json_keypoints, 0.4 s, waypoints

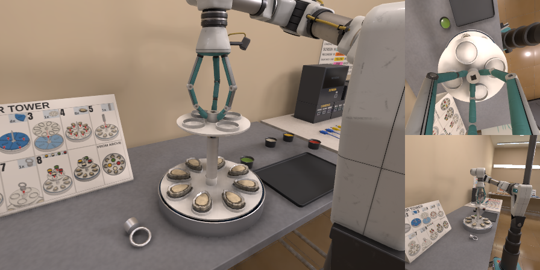R 385 -45 1083, -3 1 -100, -52 85 2, 27, tips 0 -19 198, 20 12 199, -15 9 199. Base. Camera 14 366 1253, 65 -66 -38, -71 -71 1
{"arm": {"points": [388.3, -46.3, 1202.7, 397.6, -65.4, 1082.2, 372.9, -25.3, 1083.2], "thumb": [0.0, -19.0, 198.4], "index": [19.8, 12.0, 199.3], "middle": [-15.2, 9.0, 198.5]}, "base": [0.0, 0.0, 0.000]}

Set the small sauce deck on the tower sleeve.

{"arm": {"points": [388.8, -45.9, 1181.1, 394.1, -58.4, 1060.8, 377.2, -31.1, 1061.5], "thumb": [1.0, -0.8, 192.3], "index": [-6.3, -4.8, 188.4], "middle": [8.2, -3.8, 188.8]}, "base": [0.0, 0.1, 0.000]}
